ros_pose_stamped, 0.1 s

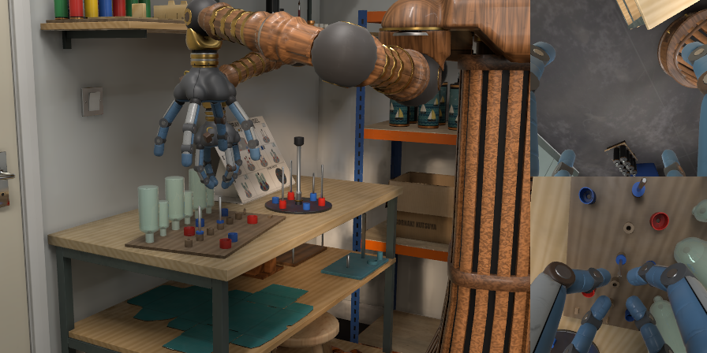R 643 -33 971, -5 -1 -100, 78 -62 -3, 36, tips 0 -28 179, 28 0 179, 0 28 179, -28 0 179. L 503 447 1136, 0 0 -100, 0 -100 0, 195, tips 0 110 179, 110 0 179, 0 -110 179, -110 0 179. Base. Camera -25 1847 1357, 27 -95 -18, -96 -27 0
right_pose: {position: {x: 0.6432, y: -0.0326, z: 0.9713}, orientation: {x: -0.900, y: -0.435, z: 0.024, w: 0.008}}
right_gripper: {position: 0.0363}
right_thumb: {thumb_x: 0.0000, thumb_y: -0.0278, thumb_z: 0.1787}
right_index: {index_x: 0.0283, index_y: 0.0001, index_z: 0.1788}
right_middle: {middle_x: -0.0003, middle_y: 0.0281, middle_z: 0.1788}
right_ring: {ring_x: -0.0279, ring_y: -0.0002, ring_z: 0.1787}
left_pose: {position: {x: 0.5027, y: 0.4468, z: 1.1355}, orientation: {x: 1.000, y: 0.000, z: -0.001, w: 0.000}}
left_gripper: {position: 0.1954}
left_thumb: {thumb_x: 0.0000, thumb_y: 0.1097, thumb_z: 0.1788}
left_index: {index_x: 0.1098, index_y: 0.0000, index_z: 0.1788}
left_middle: {middle_x: 0.0000, middle_y: -0.1097, middle_z: 0.1789}
left_ring: {ring_x: -0.1098, ring_y: 0.0000, ring_z: 0.1788}
base: {forward: 0.0000, left: 0.0000, turn_left: 0.000}

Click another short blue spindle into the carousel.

right_pose: {position: {x: 0.6429, y: -0.0324, z: 0.9598}, orientation: {x: -0.900, y: -0.435, z: 0.024, w: 0.008}}
right_gripper: {position: 0.0262}
right_thumb: {thumb_x: 0.0000, thumb_y: -0.0229, thumb_z: 0.1787}
right_index: {index_x: 0.0234, index_y: 0.0001, index_z: 0.1788}
right_middle: {middle_x: -0.0003, middle_y: 0.0232, middle_z: 0.1788}
right_ring: {ring_x: -0.0230, ring_y: -0.0002, ring_z: 0.1787}
left_pose: {position: {x: 0.5029, y: 0.4471, z: 1.1353}, orientation: {x: 1.000, y: 0.000, z: -0.001, w: 0.000}}
